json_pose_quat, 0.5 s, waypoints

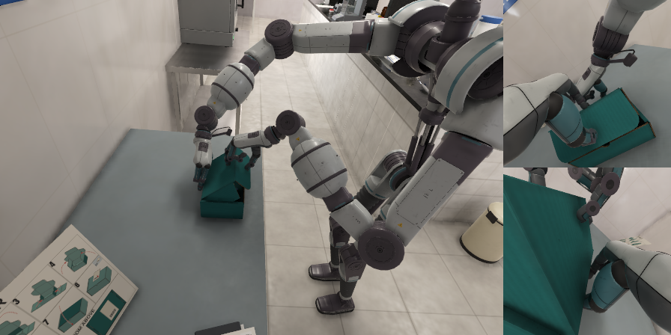R 748 -3 845, 14 20 -97, 1 98 20, 23, tips 21 28 153, 22 88 154, 9 54 92. L 606 5 951, 22 0 -98, -98 3 -22, 32, tips 21 -23 153, 22 -95 154, 9 -55 91. Base. Camera 637 792 1575, -8 -77 -63, -100 4 8
{"right": {"position": [0.748, -0.003, 0.845], "rotation": [0.071, 0.013, 0.992, 0.102], "gripper": 0.023, "thumb": [0.021, 0.028, 0.153], "index": [0.022, 0.088, 0.154], "middle": [0.009, 0.054, 0.092]}, "left": {"position": [0.606, 0.005, 0.951], "rotation": [0.078, -0.692, 0.714, -0.076], "gripper": 0.032, "thumb": [0.021, -0.023, 0.153], "index": [0.022, -0.095, 0.154], "middle": [0.009, -0.055, 0.091]}, "base": [0.000, 0.000, 0.000]}

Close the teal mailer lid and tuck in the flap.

{"right": {"gripper": 0.022, "thumb": [0.022, 0.029, 0.153], "middle": [0.008, 0.054, 0.092]}, "left": {"position": [0.614, 0.005, 0.937], "rotation": [0.173, -0.675, 0.696, -0.175], "gripper": 0.011, "thumb": [0.022, -0.030, 0.152], "index": [0.023, -0.088, 0.154], "middle": [0.009, -0.055, 0.089]}}
